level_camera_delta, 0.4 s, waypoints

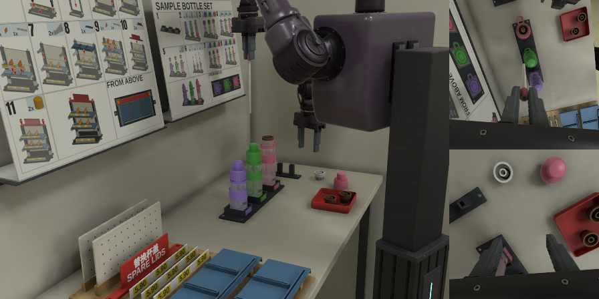R 288 470 1616, -1 100 0, 61 1 -79, 61. L 75 137 1537, 1 100 2, 67 0 -74, 11. Base. Camera 632, -1 28 96, 100 3 0

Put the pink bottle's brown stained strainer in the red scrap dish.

R421452498500517500500 L478479473500501500497 B500500500
